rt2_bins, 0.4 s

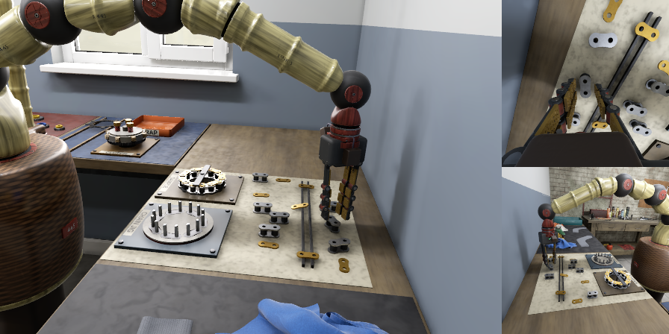R 840 70 851, 0 0 -100, -89 -46 0, 34. Base. Camera 749 -735 1261, -13 92 -37, 99 15 4

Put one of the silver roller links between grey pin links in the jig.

0 128 129 123 128 128 128 189 128 128 128
